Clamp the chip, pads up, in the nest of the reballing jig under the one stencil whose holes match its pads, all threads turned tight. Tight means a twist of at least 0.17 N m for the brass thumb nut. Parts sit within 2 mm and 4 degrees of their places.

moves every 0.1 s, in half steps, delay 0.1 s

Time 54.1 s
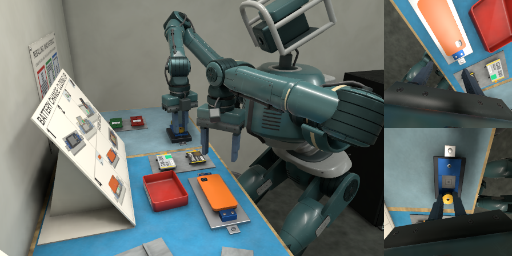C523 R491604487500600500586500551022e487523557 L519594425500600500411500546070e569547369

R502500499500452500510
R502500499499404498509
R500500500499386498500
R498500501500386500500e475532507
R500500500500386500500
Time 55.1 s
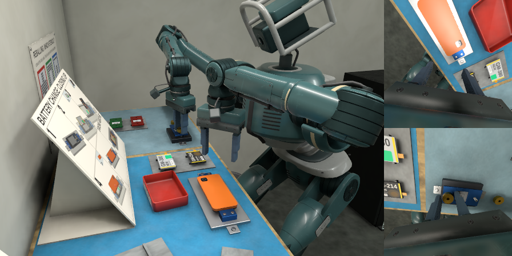C523 R491604487500600500434500575031e478535559 L519594425500600500411500546070e569547369

R500500500500386500500
R499500498500386500500e487522497
R500500500502388499500e493508498
R500500500502386499500
R500498500500386500500
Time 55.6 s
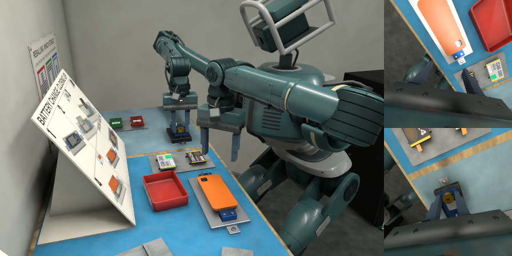C523 R491604487500600500403500478031e475540559 L519594426500600500411500546070e569546369

R500500500500384500500e502498501
R500502500500384500500
R500500500500386500500e504494501
R500500500501386498500
R500498500502388499500
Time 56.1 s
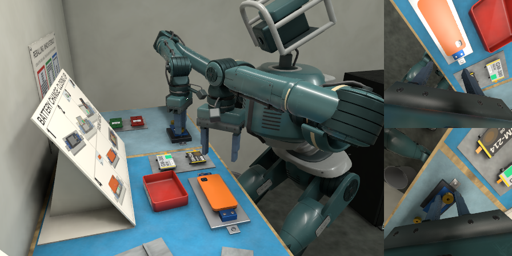C523 R491604487500600500475500403031e475540560 L519594425500600500411500546070e569546369

R500500500500386500500e500500500
R500500500499386498500
R500500500499386498500e502496501
R500500500500388500500
R502500499500386500500
